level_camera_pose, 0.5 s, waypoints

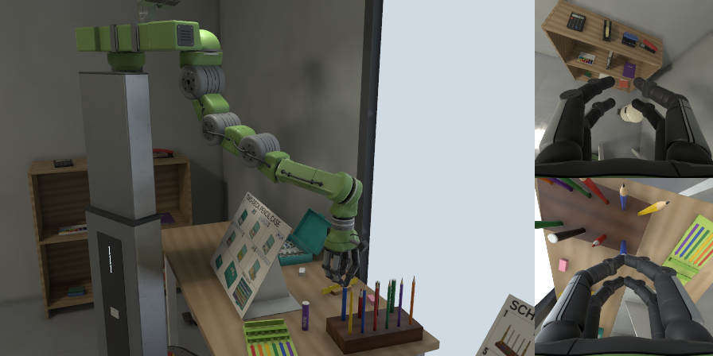R 199 574 1179, 0 100 0, -82 0 -57, 0, tips 19 -5 146, 18 7 146, -18 6 147, -18 -6 147. L -663 167 2289, -22 67 71, 84 -25 49, 25, tips 18 21 147, 18 -20 147, -18 -20 147, -18 20 147. Base. Camera 1489, 0 24 97, 100 0 0
R550643545500600500418500443000t500500500i500500500m500500500r500500500 L334542822478567571584475549025t500500500i500500500m500500500r500500500 B500500500

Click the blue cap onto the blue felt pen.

R549645545500600501418500443000t500506497i500490495m500487494r500513494
